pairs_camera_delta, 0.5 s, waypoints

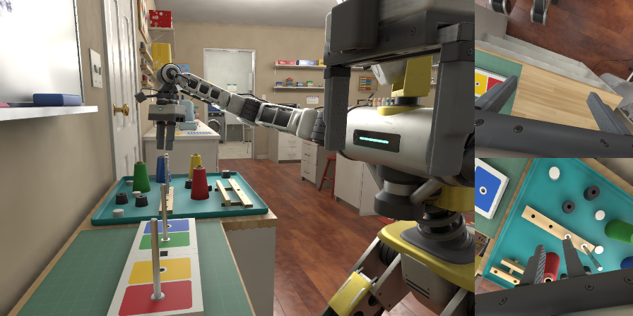R -216 -36 889, -8 99 6, -82 -10 57, 28. L 122 -10 259, 0 98 18, 31 17 -94, 110. Base. Camera 304, 0 -98 -18

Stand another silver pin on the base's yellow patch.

R: position x=-9 y=+10 z=+45 rotation rx=+0.9 ry=+0.8 rz=+0.2 | L: position x=+0 y=+0 z=+0
